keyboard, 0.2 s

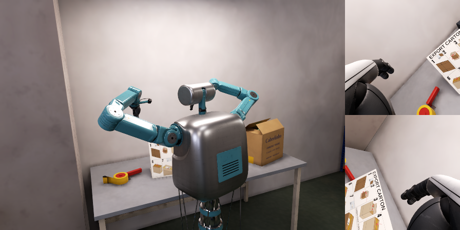R 173 325 1674, -7 100 5, -81 -9 58, 96, tips 16 -12 123, 24 104 125, 7 106 125. L -232 325 1398, -2 100 9, 24 9 -97, 96, tips 15 36 106, 21 -129 107, 4 -130 108. Base. Camera 1607, -1 21 98, 100 5 0

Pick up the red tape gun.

R> x1 B 12 54 0.0
